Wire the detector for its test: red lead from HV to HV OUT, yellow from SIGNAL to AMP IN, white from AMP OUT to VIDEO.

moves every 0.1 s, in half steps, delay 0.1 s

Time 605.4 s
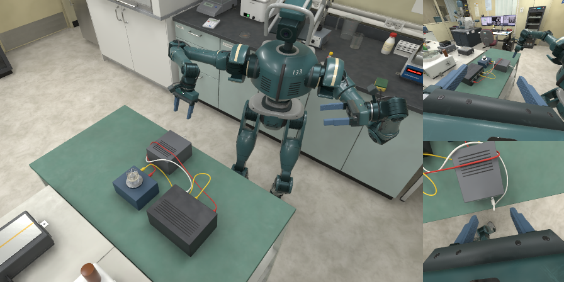C546 R464726514479596482423495563071e455689595 L591663439404524516522526594110e672709467

hold
hold
hold
hold
hold
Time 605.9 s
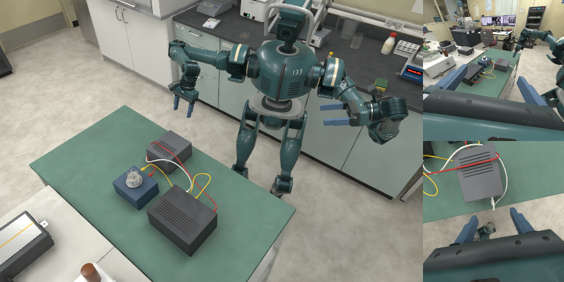C546 R464725515478596482423495563071e455689595 L591663439404524516522526594110e672709467

hold
hold
hold
hold
hold
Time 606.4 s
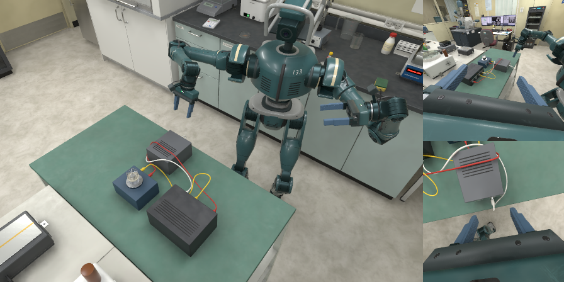C546 R464725515479596482423495563071e455689595 L591663439404524516522526594110e672709467

done
